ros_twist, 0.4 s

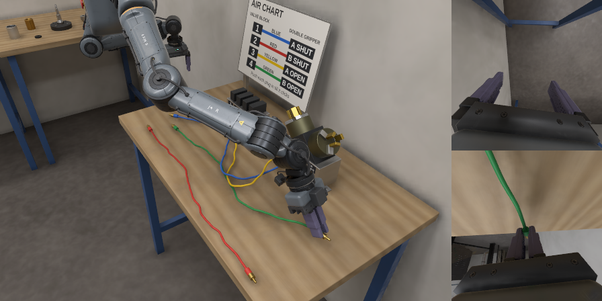R 311 -893 62, 20 -49 -85, 92 39 0, 13. L 258 190 42, 0 0 -100, -100 -1 0, 94. Base. Camera -115 -1340 747, 30 74 -61, 93 -38 -1

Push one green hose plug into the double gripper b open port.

right_twist: {linear: {x: 0.017, y: 0.097, z: 0.070}, angular: {x: -0.01, y: 0.00, z: 0.72}}
right_gripper: {position: 0.000}
left_twist: {linear: {x: 0.000, y: 0.000, z: 0.000}, angular: {x: 0.00, y: 0.00, z: 0.00}}
left_gripper: {position: 0.094}
cmd_vel: {linear: {x: 0.000, y: 0.000}, angular: {z: 0.000}}
